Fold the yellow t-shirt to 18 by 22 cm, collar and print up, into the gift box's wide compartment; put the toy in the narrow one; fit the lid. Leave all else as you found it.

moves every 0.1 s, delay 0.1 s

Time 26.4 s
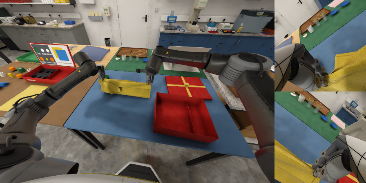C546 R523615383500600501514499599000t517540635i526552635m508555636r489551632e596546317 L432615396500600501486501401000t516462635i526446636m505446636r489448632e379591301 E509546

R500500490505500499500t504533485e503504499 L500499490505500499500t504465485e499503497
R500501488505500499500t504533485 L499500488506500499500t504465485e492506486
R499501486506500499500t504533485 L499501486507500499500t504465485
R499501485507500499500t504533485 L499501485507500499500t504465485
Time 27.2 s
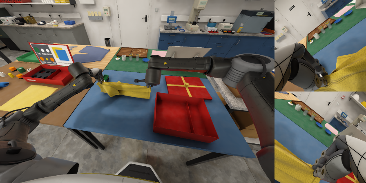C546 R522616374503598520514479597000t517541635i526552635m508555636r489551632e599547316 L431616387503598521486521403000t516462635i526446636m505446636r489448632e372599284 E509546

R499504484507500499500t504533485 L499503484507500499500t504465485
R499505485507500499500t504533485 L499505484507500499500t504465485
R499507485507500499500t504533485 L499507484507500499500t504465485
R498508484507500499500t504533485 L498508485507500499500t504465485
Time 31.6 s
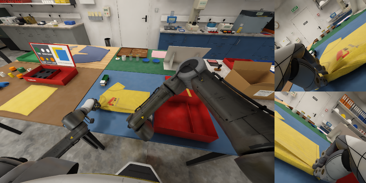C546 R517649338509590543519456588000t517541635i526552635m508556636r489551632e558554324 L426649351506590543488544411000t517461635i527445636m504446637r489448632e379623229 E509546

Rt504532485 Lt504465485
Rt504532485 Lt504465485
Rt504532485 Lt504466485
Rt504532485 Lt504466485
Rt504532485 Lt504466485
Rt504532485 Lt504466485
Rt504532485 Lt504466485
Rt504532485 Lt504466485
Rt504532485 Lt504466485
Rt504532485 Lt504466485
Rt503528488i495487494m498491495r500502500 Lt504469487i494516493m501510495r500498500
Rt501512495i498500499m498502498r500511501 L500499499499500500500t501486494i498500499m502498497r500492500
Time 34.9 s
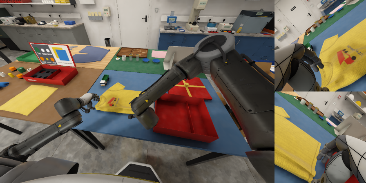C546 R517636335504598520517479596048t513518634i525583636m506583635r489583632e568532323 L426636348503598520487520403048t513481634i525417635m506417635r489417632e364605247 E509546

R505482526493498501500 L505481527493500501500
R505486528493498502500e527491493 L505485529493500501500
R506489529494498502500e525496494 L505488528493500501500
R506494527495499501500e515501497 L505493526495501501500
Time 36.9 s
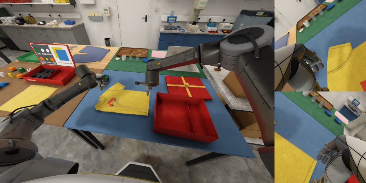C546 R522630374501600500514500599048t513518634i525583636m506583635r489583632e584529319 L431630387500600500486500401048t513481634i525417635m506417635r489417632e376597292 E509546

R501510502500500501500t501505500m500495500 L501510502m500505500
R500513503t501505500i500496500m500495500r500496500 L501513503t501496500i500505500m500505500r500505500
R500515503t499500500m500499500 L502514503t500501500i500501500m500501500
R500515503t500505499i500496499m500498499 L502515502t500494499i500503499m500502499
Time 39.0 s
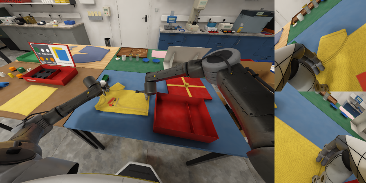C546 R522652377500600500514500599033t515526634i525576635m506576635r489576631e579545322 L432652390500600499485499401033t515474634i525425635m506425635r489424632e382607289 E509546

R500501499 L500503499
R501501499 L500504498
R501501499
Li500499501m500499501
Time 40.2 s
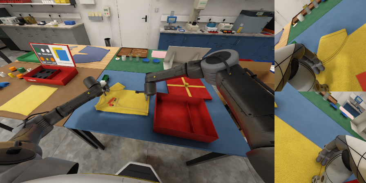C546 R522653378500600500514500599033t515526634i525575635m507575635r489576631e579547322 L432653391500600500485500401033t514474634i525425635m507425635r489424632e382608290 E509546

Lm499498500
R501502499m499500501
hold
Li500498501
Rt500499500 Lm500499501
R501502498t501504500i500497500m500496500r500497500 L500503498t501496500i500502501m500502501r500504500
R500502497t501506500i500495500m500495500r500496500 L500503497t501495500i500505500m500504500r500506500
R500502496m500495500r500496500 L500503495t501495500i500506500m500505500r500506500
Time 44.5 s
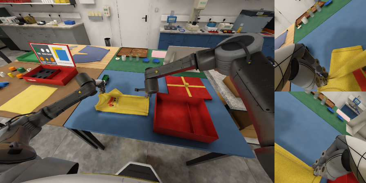C546 R521637368500600500514500599000t517543636i526553635m507555635r489552631e583534320 L430638380500600500486500401000t517459635i527447635m506445635r489449632e374602284 E509546

R500484490t504535484 L499483490t504467485
R500485489499500500500t504535484 L500483490499500500500t504467485
R499485488498500500500t504535484 L500484489498500500500t504467485
R499485488497500500500t504535484 L499484488497500501500t504467485
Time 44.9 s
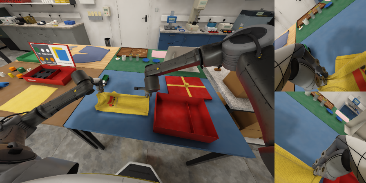C546 R521631363500600499514501599000t517543635i526553635m507555635r489552631e585528319 L429631376500600499487499401000t517459635i527447635m506445635r489449632e371599283 E509546

R499486487497500500500t504535484 L499485487497500501500t504467485
R499486487498500500500t504535484 L499485487497500500500t504467485
R499486486497500501500t504535484 L499486486497500500500t504467485
R499487485497500501500t504535484 L498487485497500501500t504467485
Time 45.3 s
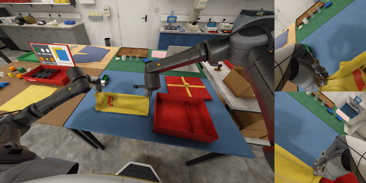C546 R520624358499600496514504599000t517543635i526553635m507555635r489552631e586523317 L428625371500600495487495401000t517459635i527447635m506445635r489449632e368594283 E509546

R499489484497500500500t504535484 L499488485t504467485
R499490485497500500500t504535484 L499489485497500500500t504467485
R498491484497500500500t504535484 L498490484496500500500t504467485
R499492485497500500500t504535484 L498492484496500501500t504467485
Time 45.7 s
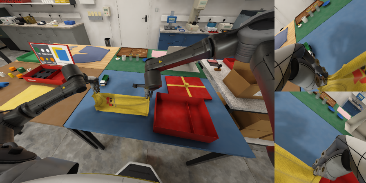C546 R519620352499600492514508599000t517543635i526553635m507555635r489552631e587520316 L427620365499600491487491401000t517459635i527447635m506445635r489449632e366590281 E509546

R499493485497500501500t504535484 L499493485497500501500t504467485
R499494487497500501500t504535484 L499493487497501500500t504467485
R500495488497500500500t504535484 L499495488497501500500t504467485
R500496490498500500500t504535484 L500496490t504467485
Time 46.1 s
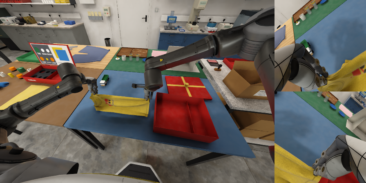C546 R518617346498599487514513598000t517543635i526553635m507555635r489552631e588517315 L427618358498599487486487402000t517459635i527447635m506445635r489449632e363587279 E509546

R499497492t504535484 L500497492t504467485
R500498494499500500500t504535484 L500498495499500500500t504467485
Rt504535484 L500498497t504467485
Rt504535484 Lt504467485
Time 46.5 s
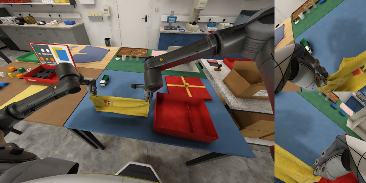C546 R518616343498599486514515598000t517543635i527553635m507555635r489552631e589516315 L426617356498599485486485402000t517459635i527447635m506445635r489449632e362585278 E509546

Rt504535484 L501499499t504467485
Rt504535484 Lt504467485
Rt504535484 Lt504467485
Rt504535484 Lt504467485
Rt504535484 Lt504467485
Rt504535484 Lt504467485
Rt504535484 Lt504467485
Rt504535484 Lt504467485
Rt504535484 L501499498499500501500t504467485
R500499497497500501500t504535484 L500498497497500501500t504467485
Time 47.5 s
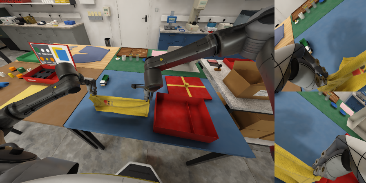C546 R518616343498599485514515598000t517543635i527553635m507555635r489552631e589517315 L426617356498599484486484402000t517459635i527447635m506445635r489449632e362585278 E509546

R500498495495500501500t504535484 L500496496495500501500t504467485
R501496494493499501500t504535484 L501495494493500501500t504467485
R500496493491499502500t504535484e505500498 L500495493492500502500t504467485
R500496493490500502500t504535484e505503499 L500495493491500502500t504467485
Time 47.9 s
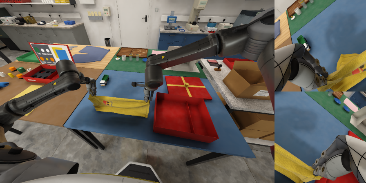C546 R517615340496597475513525596000t517543635i527553635m507555635r489552631e590517314 L426616353496597475487474404000t517459635i527447635m506445635r489449632e362582281 E509546

R500496493491500501500t504535484 L500495493491500501500t504467485
R500496492491500501500t504535484 L500495492491500501500t504467485
R500497492491500502500t504535484 L500495492491500502500t504467485
R501497494492500502500t504535484 L500495494492500502500t504467485
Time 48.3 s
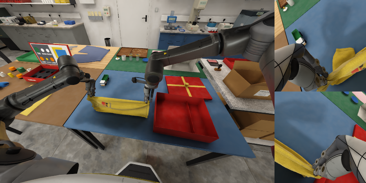C546 R517614337495593463513537592000t517543635i527553635m507555636r489552631e592518314 L426614350495593463487463408000t517459635i527447635m506446635r489449632e363580284 E509546

R501497495494500501500t504535484 L500496495494500501500t504467485
Rt504535484 Lt504467485
Rt504535484 Lt504467485
Rt504535484 Lt504467485
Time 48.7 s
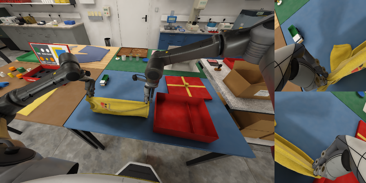C546 R517613336494590457512543589000t517543635i527553635m507555636r489552631e594520314 L425613349493590457488456411000t517459635i527447635m506446634r489449632e363578287 E509546

Rt504535484 L501499499t504467485
Rt504535484 Lt504467485
Rt504535484 Lt504467485
Rt504535484 Lt504467485
Rt504535484 Lt504467485
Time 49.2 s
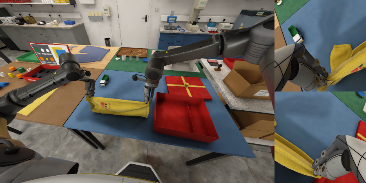C546 R517613336494590457512543589000t517543636i527553635m507555636r489552631e594520314 L425613349493590457488456411000t517459635i527447635m506446634r489449632e364578287 E509546

Rt504535484 Lt504467485
Rt504535484 Lt504467485
Rt504535484 Lt504467485
Rt504535484 Lt504467485
R501500500499500500500t504535484 L501499500t504467485
R501501502t504535484 L502500502499500500500t504467485
R502501504499500500500t504535484 L502501504498500500500t504467485
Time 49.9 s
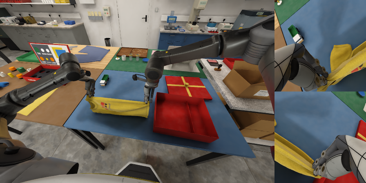C546 R517613336494590456512544589000t517543636i527553635m507555636r489552631e594520314 L425613349494590457488456411000t517459635i527447635m506446634r489449632e364578287 E509546

R503502506498500501500t504535484 L502501506t504467485
R503503508498500501500t504535484 L502502508498500501500t504467485
R502503508497500500500t504535484 L502502509498500501500t504467485
R502504510497500500500t504535484 L502503510497500500500t504467485e507498512
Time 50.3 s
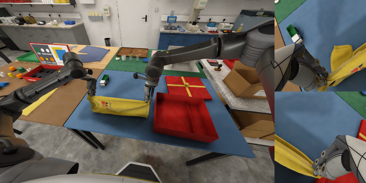C546 R517615340493588453512548587000t517543636i527553635m507555636r489552631e594524315 L426614353493588453488453413000t517459635i527447635m506446634r489449632e367579291 E509546

R503505512497500501500t504535484 L503505511497500500500t504467485e506490514
R503505513497501501500t504535484 L503505513497500501500t504467485e507492514
R503506513497501501500t504535484 L503506513497500500500t504467485
R503508512497500500500t504535484 L503507513498500500500t504467485
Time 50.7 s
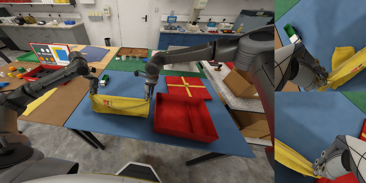C546 R518618346492585448512552584000t517543636i527553635m507555636r489552631e593529316 L427618359493585448488448416000t517459635i527447635m506446634r489449632e370577297 E509546

R503508512t504535484 L502507512499500500500t504467485
R503508512499500500500t504535484 L502508512499500500500t504467485
R503509512499500501500t504535484 L503508512499500501500t504467485
R503510511499500501500t504535484 L503509511t504467485
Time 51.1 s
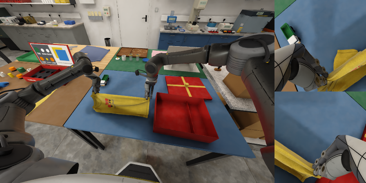C546 R519621351493584446512555583000t517543636i527553635m507555636r489552631e592532317 L427621364493584446488446417000t517459635i527447635m506446634r489449632e373579300 E509546

R503510511499500500500t504535484 L503510511499500500500t504467485
R502510510499500500500t504535484 L503510510499500500500t504467485
R502511509t504535484 L502510509t504467485
R502512508499500500500t504535484 L502511508499500501500t504467485
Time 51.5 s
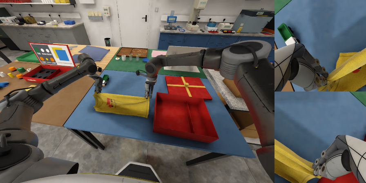C546 R519626356492582444512557582000t517544636i527553635m507555636r489552631e590538319 L428626369493583444488444418000t517459635i527447635m506446634r489449632e377581304 E509546

R503512507t504535484 L502512508t504467485
R503512507t504535484 L502512508t504467485
R502513507500500501500t504535484 L502513506t504467485
R502514506t504535484 L501513506500500500500t504467485
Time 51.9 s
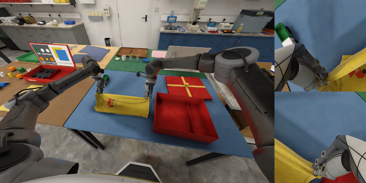C546 R520632360492582443511558581000t517544636i527553635m507555636r489552631e588543319 L429632373492582443489443419000t517459635i527447635m506446634r489449632e381584307 E509546

R502514506t504535484 L501513506t504467485
R502514506500500500500t504535484 L502513506t504467485
R502513506t504535484 L502514506t504467485
R502513506t504535484 L502513506t504467485
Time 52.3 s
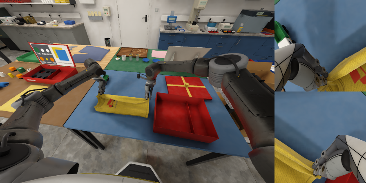C546 R521638363492581442511559580000t517544636i527553635m507555636r489552631e586549320 L429638376492582443489442419000t517459635i527447635m506446634r489449632e384586308 E509546

R502513506501500500500t504535484 L502513506501500500500t504467485
R502513506502500500500t504535484m498489495 L502512506t504467485
R502512506t504535484 L502511506502500500500t504467485
R502510505502500499500t504535484 L502510506503500500500t504467485
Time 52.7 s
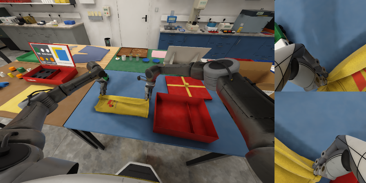C546 R521645367492582443511558581000t517544635i527553635m506555636r489552631e583554321 L430644380492582443489443419000t517459635i527447635m506446634r489449632e387589309 E509546

R502508506503501499500t504534484 L502508505503500500500t504467485
R501506506503500500500t504534484m501490495 L501506505503500500500t504467485
R502504505503500500500t504534484 L501505505503500500500t504467485
R502503504503500500500t504534484 L502503504t504467485
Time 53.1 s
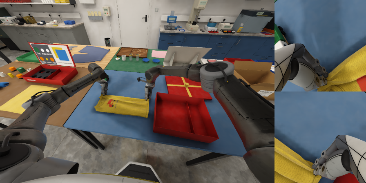C546 R521648370492584446512555583000t517544635i527553635m505554636r489552631e581556321 L430648383493584447489446417000t517459635i527447635m506446634r489449632e389591310 E509546

R501503503t504535484 L502502504502500500500t504467485
R501502501501500500500t504535484 Lt504467485
Rt504535484 Lt504467485
Rt504535484 Lt504467485
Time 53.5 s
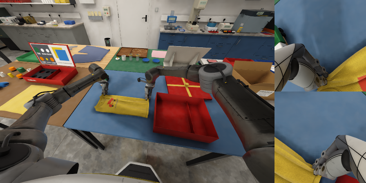C546 R522650372492585448512553584000t517544636i527553635m506554636r489552631e581557321 L430650385493585448489448416000t517459635i527447635m506446634r489449632e390592310 E509546

Rt504535484 Lt504467485
Rt504535484 Lt504467485
Rt504535484 Lt504467485
Rt504535484 Lt504467485
R501499500t504535484 L501499500t504467485
R501499501t504535484 L501499501t504467485
R501500502t504535484i494483492 L501500502t504467485
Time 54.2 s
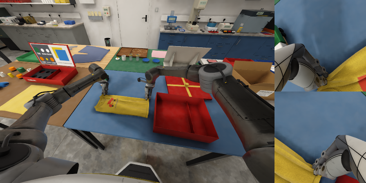C546 R522650372492585448512553584000t517544636i527553635m506554636r489552631e581557321 L430650385493585448489448416000t517459635i527447635m506446634r489449632e390592310 E509546

R501500503501500500500t504535484 L501500503t504467485
R501500504t504534484 L501500504t504467485
R502500504t504534484 L502500504t504467485
R502500503t504534484 L502500503t504467485
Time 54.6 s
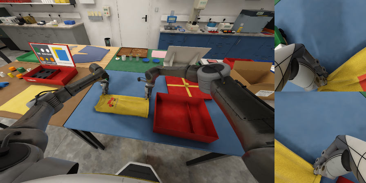C546 R522650374492585448512552584000t517545635i525555636m506555636r489552631e579559321 L431650387493585448489448416000t517459635i527447635m506446634r489449632e392592312 E509546

R502500502t504534484 L501499503t504467485
Rt504534484 Lt504467485
Rt504534484 L501499499t504467485
R500499499t504534484 Lt504467485
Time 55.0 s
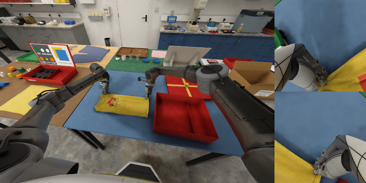C546 R522651375492585448512552584000t518545635i525555636m506555636r489552631e579559321 L431650388493585448489448416000t517459635i527447635m506446634r489449632e393592313 E509546

Rt504534484 Lt504467485
Rt504534484 Lt504467485
Rt504534484 Lt504467485
Rt503528487i497484493m500492495r500502500 Lt503472488i494514494m500505497r500498500
R501498498501500500500t501510495i500502500m501503498r500508500 L501498499501501499500t501488495i498500499m501495500r499489501
R501498499t498491498i500512500m500509498r500520502 Lt499506499i500487500m501485501r500484501
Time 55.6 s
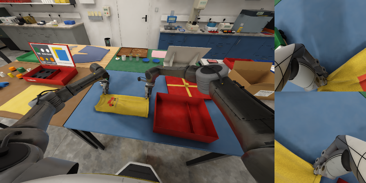C546 R522651376493585448512552584000t517545635i526555636m506555636r489552631e578559321 L431651388493585448489448416000t517459635i526446636m506446634r489448632e393592313 E509546

R501498499501500500500t497484499i497517500m500515500r500515501 L500497500501500500500t498512500i501484501m501485501r500484500
R501498500502500499500t497481500i497514498m500515500r500508499 L500497501502500500500t498515500i500483499m500486500r500490499
R502497501503500499500t498490501i498508500m500509501r500504499 L501497501503500499500t499509500i500491499m500494500r500494499
R502497502504500500500i499502500m500502500 L502497502504500499500t500502500m500499500
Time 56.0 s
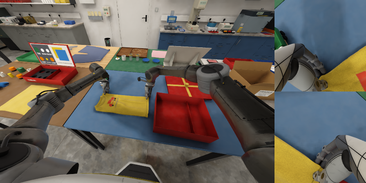C546 R522650376493586450512550585022t515532634i525570635m506570635r489569632e579558321 L431650389493586450487450415022t515468634i525431636m507430635r489431632e392592312 E509546

R502497504504500500500t500501500 L502496504505500500500
R502497505504500499500 L502496505504500500500
R501497505504500499500 L502497505503500499500
R501498503 L501498504
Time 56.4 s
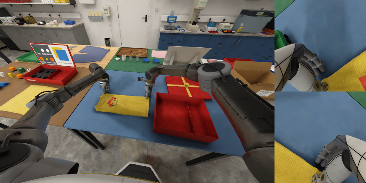C546 R523649378494589455513545588026t515529634i524572635m506572635r489572631e579556321 L431649391494589455487455412026t515470634i525428635m507428635r489428631e391592311 E509546

L501499501501500500500
R501499499
hold
Rt500499500i500501500m500501500r500501500
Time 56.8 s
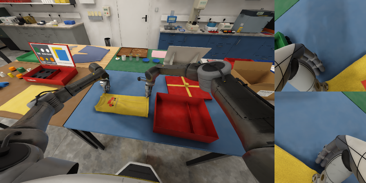C546 R523649379494590457513544589026t515529634i524572635m506572635r489572631e579556321 L431649392494590457487456411026t515470634i525428635m507428635r489428631e392592311 E509546

R500495500502500500500t499496500i500504500m500504500r500505500 L501493500502500500500t499504500i500497500m500496500r500496500
R500489502504500500500t499495500i500506500m500506500r500506500 L502484502505500500500t499506500i500495500m500494500r500494500
R501481502506500500500 L503475501508501499500i500495500
R500475501508500499500m500502500e503476500 L502471499510503498500
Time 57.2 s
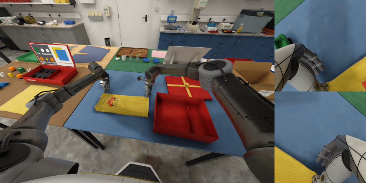C546 R523647380494591459513541590033t515526634i524575635m506576635r489576632e580554321 L432646393494592460487460409032t515473634i525425635m507425635r489424631e390591311 E509546

R499471499509500499500t500499500 L502470497510506498500
R499470497509500499500 L503471496508510498500
R498471494509500498500 L505474494507511497500
R498471492509500498500 L506477492507511497500
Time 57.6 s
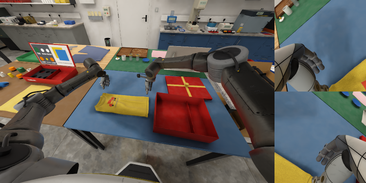C546 R522636381495596472513529595037t514524634i524578635m506578635r489578632e583541321 L433634394494596474477473406037t514476634i525422635m507423635r489422631e384588307 E509546

R497471489508500499500 L506480490507511497500
R495471486508500499500 L507482488507511497500
R495476486507500499500 L506487487506510498500
R496481488505500499500 L505491488505507498500
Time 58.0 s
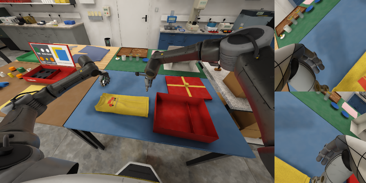C546 R520622377497599487514513598037t514524634i524578635m506578635r489578632e584525318 L436625390495599488459486410038t514476634i525422635m507423635r489422631e377586301 E509546

R498489492503500499500 L503496492503504498500
R500495496 L502498496
hold
hold
